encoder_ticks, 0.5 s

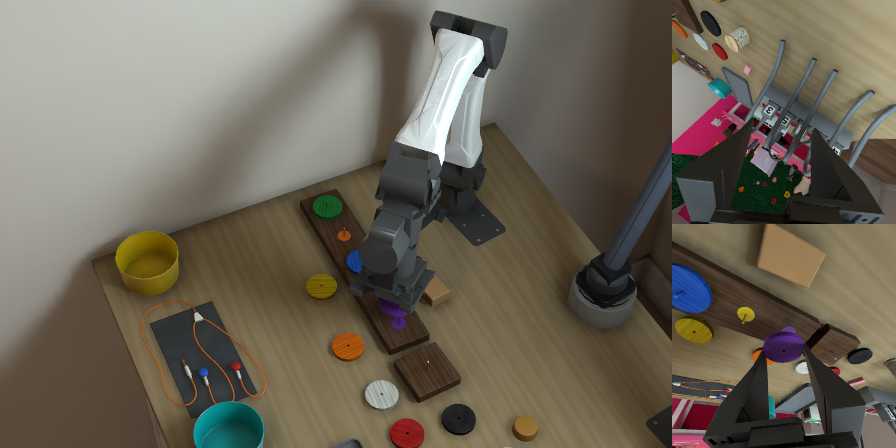R joints 33 -1 116 49 90 0, 297 -145 69, 21 14 -97, -55 83 0, 48. L joints -32 -19 122 56 49 -24, 302 336 143, 58 -41 -71, 14 90 -41, 75. Camera 939 675 1433, -36 -55 -75, -84 55 0
2425,2041,3373,2611,3068,2045,48,1682,1827,3439,2686,2607,1776,75

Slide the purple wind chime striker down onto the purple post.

2441,2061,3372,2591,3064,2032,38,1682,1827,3439,2686,2607,1776,75
